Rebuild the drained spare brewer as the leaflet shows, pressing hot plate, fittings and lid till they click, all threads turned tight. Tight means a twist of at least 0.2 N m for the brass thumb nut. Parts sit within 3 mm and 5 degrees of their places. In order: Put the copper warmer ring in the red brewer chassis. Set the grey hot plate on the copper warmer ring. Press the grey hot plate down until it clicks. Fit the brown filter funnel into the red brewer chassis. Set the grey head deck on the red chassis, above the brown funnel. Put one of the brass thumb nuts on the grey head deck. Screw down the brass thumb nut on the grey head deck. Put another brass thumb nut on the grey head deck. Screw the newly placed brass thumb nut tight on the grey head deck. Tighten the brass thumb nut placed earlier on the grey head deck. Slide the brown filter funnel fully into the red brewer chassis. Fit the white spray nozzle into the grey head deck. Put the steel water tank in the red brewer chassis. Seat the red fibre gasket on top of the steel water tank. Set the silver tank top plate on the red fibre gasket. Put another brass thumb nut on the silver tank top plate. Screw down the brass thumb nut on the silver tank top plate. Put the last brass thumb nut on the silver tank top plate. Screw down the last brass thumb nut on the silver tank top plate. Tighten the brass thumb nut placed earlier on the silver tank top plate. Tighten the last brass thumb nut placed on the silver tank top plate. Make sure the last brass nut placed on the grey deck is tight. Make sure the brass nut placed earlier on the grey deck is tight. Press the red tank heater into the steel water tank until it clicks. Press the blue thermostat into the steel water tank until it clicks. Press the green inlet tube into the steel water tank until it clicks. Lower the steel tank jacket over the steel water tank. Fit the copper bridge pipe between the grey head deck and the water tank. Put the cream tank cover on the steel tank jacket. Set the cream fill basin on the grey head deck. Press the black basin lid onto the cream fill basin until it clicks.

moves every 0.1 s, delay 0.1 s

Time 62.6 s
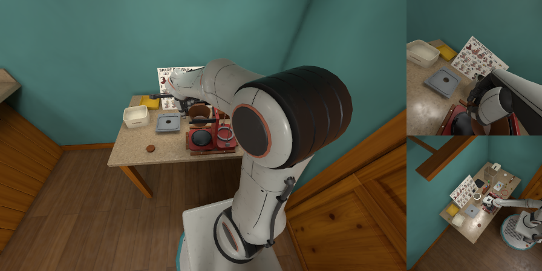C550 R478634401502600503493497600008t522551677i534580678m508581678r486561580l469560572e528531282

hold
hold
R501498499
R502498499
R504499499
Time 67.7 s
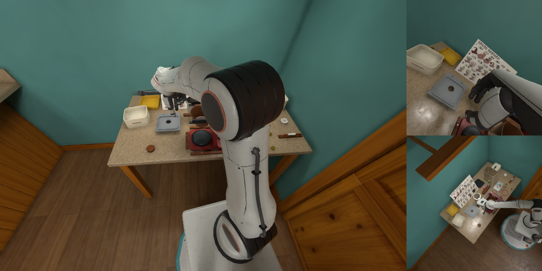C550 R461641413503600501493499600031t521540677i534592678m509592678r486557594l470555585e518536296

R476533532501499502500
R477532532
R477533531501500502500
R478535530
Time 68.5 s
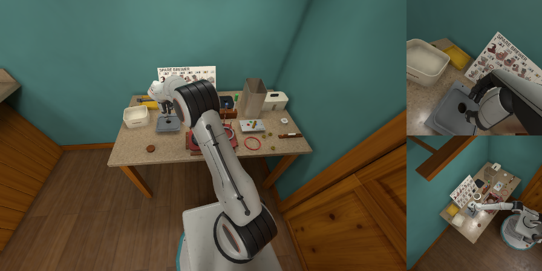C550 R442670437501600499492501600031t521540677i534592678m509592678r486557594l470555585e500560325

R499508502501499501500
R500502500
R501499500501500501500
hold
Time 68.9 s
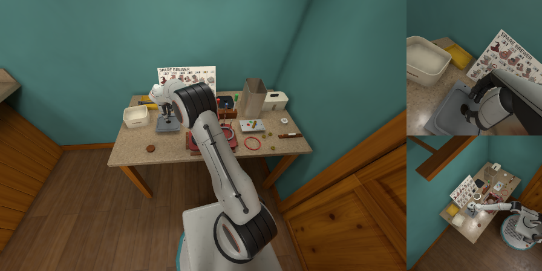C550 R441674438500600500492500600031t521540677i534592678m509592678r486557594l470555585e498564327

hold
Rt500497500i500505500m500501500
Rt499476503i500528500m500517501r499500508l500500502
Rt499444497i499563489m499550496r497515539l501500521
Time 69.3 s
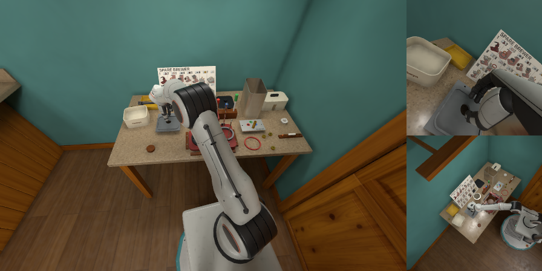C550 R441674438500600500492500600036t521538677i534597678m509593678r486557594l470555585e498564327

Rt500424480i499575475m498571483r494564562l495530557
Rt498439474i496557471m497567472r494606543l488591551
Rt498465476m497538478r497599508l484618504
Rt501487487i497510491r503554489l492584472
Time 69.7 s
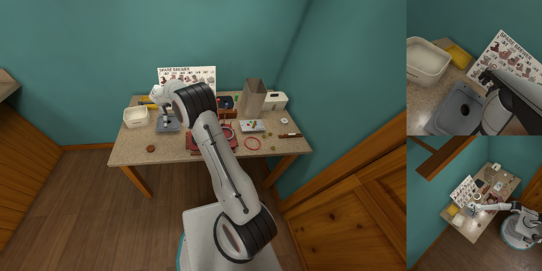C550 R441674438500600500492500600136t520455658i531679652m507674657r479644659l460621650e498564327

Rm500507495r503520491l498533473
Ri500501499r502513493l501509489
R501501499t500506504i500494506m500495506r500502502l503495505
R501505499t500510509i500489512m500489511r500493509l502495506
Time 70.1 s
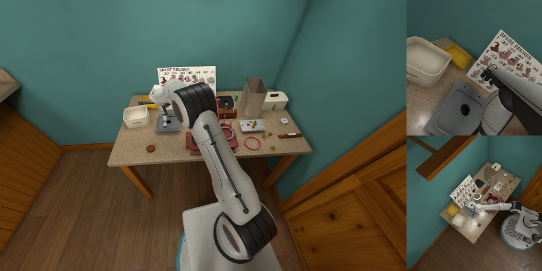C550 R441674438500600500492500600136t521448649i530684647m506685649r482683645l456678617e498564327

R501511499t500507508i500499502m500499500r500495505
R501516498t500508505i500497502m500498500r500496504l500499501
R501518498t500501499i500495504m500496504r500498502l500499501
R501518498t500501502i500495505m500496505r500497503
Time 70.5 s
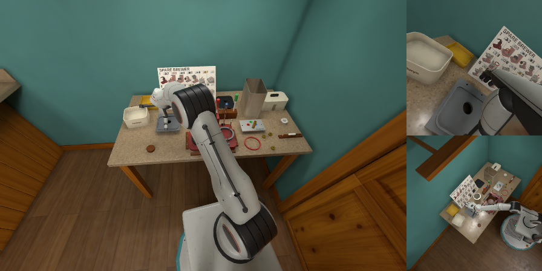C550 R441679438500600500492500600136t521458658i530679653m506679654r482677653l459670627e498565328

R501515499501500500500i500497504m500497504
R501513499t500507506i500497501m500499500
R501509499t500499500i500499501m500499501
R501507499t500502500i500497502m500498501
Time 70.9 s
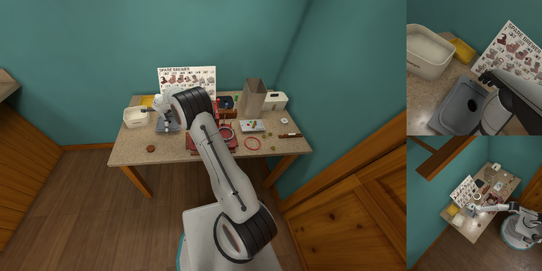C550 R441687438500600501492499600136t521462663i530672660m506674660r482674656l459668630e496568330

R501504500t500507503i500494503m500496502
R501501500t500498499i500501499m500500501
Ri500504498m500502500
Rt500494497m500502499
